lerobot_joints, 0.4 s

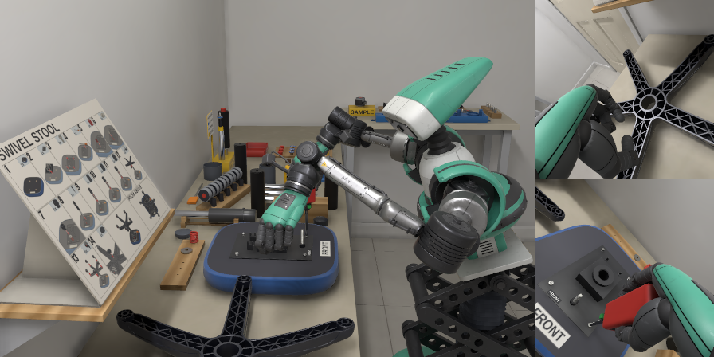R joints 114 38 -68 123 71 -94 65, 487 -27 220, 0 1 -100, 96 28 0, 35, tips 5 21 123, 21 68 125, 6 73 125, -12 75 122, -28 68 109. L joints 124 76 -80 110 62 -107 85, 544 415 233, 7 -2 -100, -50 -86 -2, 11, tips 18 -29 106, 17 -65 108, 7 -43 74, -10 -40 66, -21 -39 59. Torso joints 93. Base. Camera 433 1518 777, 10 -94 -32, -99 -10 -2
{"right_j1.pos": 113.6, "right_j2.pos": 38.0, "right_j3.pos": -67.7, "right_j4.pos": 123.1, "right_j5.pos": 71.1, "right_j6.pos": -94.3, "right_j7.pos": 65.0, "right_grip.pos": 36, "right_thumb_x.pos": 5.5, "right_thumb_y.pos": 20.5, "right_thumb_z.pos": 123.3, "right_index_x.pos": 21.4, "right_index_y.pos": 68.2, "right_index_z.pos": 124.8, "right_middle_x.pos": 5.7, "right_middle_y.pos": 72.6, "right_middle_z.pos": 125.5, "right_ring_x.pos": -12.0, "right_ring_y.pos": 74.8, "right_ring_z.pos": 121.7, "right_little_x.pos": -27.6, "right_little_y.pos": 67.9, "right_little_z.pos": 109.3, "left_j1.pos": 124.1, "left_j2.pos": 75.6, "left_j3.pos": -80.3, "left_j4.pos": 110.2, "left_j5.pos": 61.5, "left_j6.pos": -107.0, "left_j7.pos": 84.8, "left_grip.pos": 11, "left_thumb_x.pos": 17.5, "left_thumb_y.pos": -28.7, "left_thumb_z.pos": 106.3, "left_index_x.pos": 17.4, "left_index_y.pos": -65.4, "left_index_z.pos": 107.8, "left_middle_x.pos": 6.6, "left_middle_y.pos": -43.2, "left_middle_z.pos": 74.3, "left_ring_x.pos": -9.7, "left_ring_y.pos": -40.1, "left_ring_z.pos": 66.1, "left_little_x.pos": -21.5, "left_little_y.pos": -39.3, "left_little_z.pos": 59.2, "t1.pos": 92.8, "forward.pos": 0.0, "left.pos": 0.0, "turn_left.pos": 0.0}

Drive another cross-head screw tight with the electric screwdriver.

{"right_j1.pos": 114.9, "right_j2.pos": 37.4, "right_j3.pos": -66.5, "right_j4.pos": 122.3, "right_j5.pos": 72.7, "right_j6.pos": -96.3, "right_j7.pos": 65.4, "right_grip.pos": 21, "right_thumb_x.pos": 24.6, "right_thumb_y.pos": 69.0, "right_thumb_z.pos": 102.0, "right_index_x.pos": 19.8, "right_index_y.pos": 46.3, "right_index_z.pos": 117.3, "right_middle_x.pos": 4.7, "right_middle_y.pos": 55.9, "right_middle_z.pos": 120.2, "right_ring_x.pos": -11.9, "right_ring_y.pos": 66.4, "right_ring_z.pos": 119.8, "right_little_x.pos": -27.5, "right_little_y.pos": 67.7, "right_little_z.pos": 109.3, "left_j1.pos": 124.2, "left_j2.pos": 75.9, "left_j3.pos": -80.2, "left_j4.pos": 110.7, "left_j5.pos": 61.6, "left_j6.pos": -107.2, "left_j7.pos": 84.8, "left_grip.pos": 11, "left_thumb_x.pos": 17.6, "left_thumb_y.pos": -29.4, "left_thumb_z.pos": 106.8, "left_index_x.pos": 17.1, "left_index_y.pos": -65.5, "left_index_z.pos": 107.7, "left_middle_x.pos": 6.1, "left_middle_y.pos": -43.2, "left_middle_z.pos": 73.7, "left_ring_x.pos": -9.6, "left_ring_y.pos": -40.1, "left_ring_z.pos": 65.8, "left_little_x.pos": -21.3, "left_little_y.pos": -39.3, "left_little_z.pos": 59.2, "t1.pos": 93.0, "forward.pos": 0.0, "left.pos": 0.0, "turn_left.pos": 0.0}
